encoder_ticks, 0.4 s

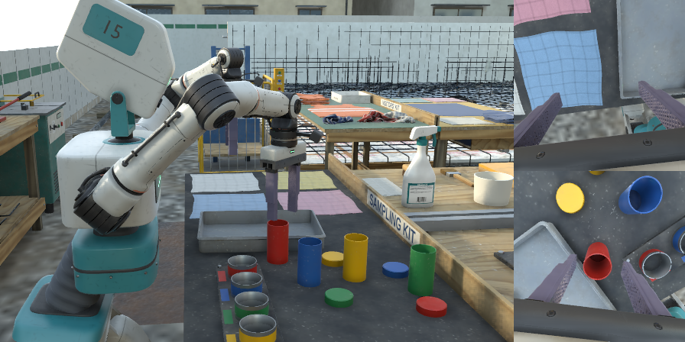R joints 136 14 -122 87 -43 80 -79, 447 -59 135, -1 0 -100, -71 -71 0, 75. L joints 142 58 -102 105 -55 113 -129, 348 293 228, 0 0 -100, 0 -100 0, 128. Torso joints 216. Base. Camera 232 -1326 558, 12 96 -24, 99 -12 0
3597,2203,665,3034,1554,2958,1144,75,3658,2710,884,3243,1427,3335,585,128,216,0,0,2048

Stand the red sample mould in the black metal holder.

3591,2188,652,3069,1551,2912,1170,75,3658,2711,884,3244,1427,3335,584,128,216,0,0,2048
